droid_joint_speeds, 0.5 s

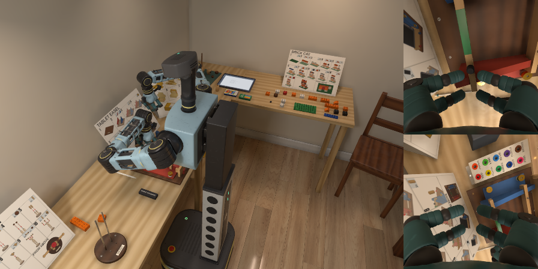R joints 88 65 -83 121 90 -105 -103, 392 -272 232, -6 -16 -98, -94 35 0, 17, tips 19 -17 109, 19 16 109, -19 16 109, -19 -16 109. L joints 65 8 -84 105 66 -98 84, 329 -62 121, 1 -1 -100, -99 17 -1, 17, tips 19 17 109, 19 -17 109, -19 -16 109, -19 16 109. Torso joints 713. Base. Camera -354 967 1212, 26 -73 -64, -94 -35 1

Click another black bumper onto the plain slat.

[0.00, 0.00, 0.00, 0.00, 0.00, 0.01, 0.00, 0.85, 0.000, 0.000, 0.000, 0.000, 0.000, 0.000, 0.000, 0.000, 0.000, 0.000, 0.000, 0.000, 0.13, 0.66, 0.18, 0.50, 0.27, -0.08, 0.95, 0.82, 0.000, 0.000, 0.000, 0.000, 0.000, 0.000, 0.000, 0.000, 0.000, 0.000, 0.000, 0.000, 0.002, 0.000, 0.000, 0.000]
